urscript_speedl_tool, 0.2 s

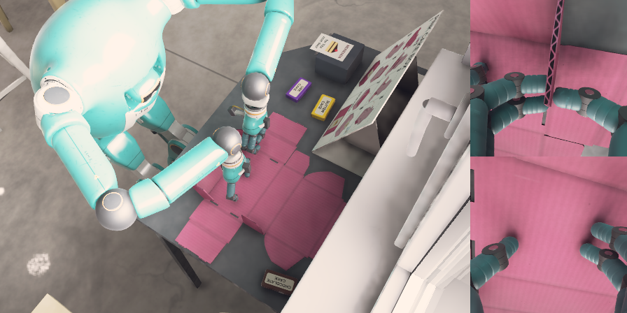R -116 1166 592, 2 100 0, 30 0 95, 67, tips 0 -39 144, 12 50 145, -12 40 146. L -66 1156 712, -7 99 -15, 50 17 85, 2, tips 0 12 127, 12 -6 130, -12 -7 131. Base. Camera 1185, -9 86 51, 99 11 0

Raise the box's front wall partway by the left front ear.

speedl(in_tool([0.000, 0.000, 0.000, 0.00, 0.00, 0.00]), a=5) # right
rq_move(104) # right
set_thumb([0.000, 0.000, 0.000]) # right
set_index([0.000, 0.000, 0.000]) # right
set_middle([0.000, 0.000, 0.000]) # right
speedl(in_tool([-0.088, 0.015, -0.021, -0.06, -0.07, 0.02]), a=5) # left
rq_move(222) # left
set_thumb([0.000, 0.033, 0.005]) # left
set_index([0.000, -0.040, 0.001]) # left
set_middle([0.000, -0.050, -0.005]) # left
set_base([0.000, 0.000, 0.00])
